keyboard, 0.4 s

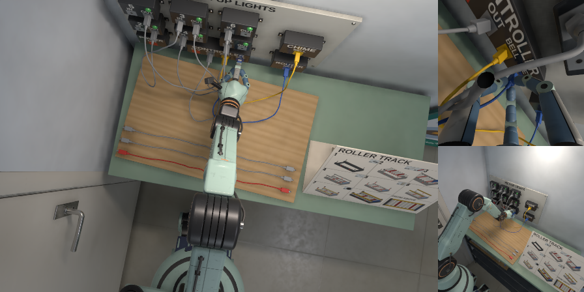R 86 1038 333, 19 49 85, 88 -47 7, 14, tips 0 -15 147, 13 7 147, -13 7 147. Base. Camera 2015, 2 100 8, 100 -2 0

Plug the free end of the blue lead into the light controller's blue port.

> x14 thumb 0 5 -3 index -6 -4 -4 middle 6 -3 -4
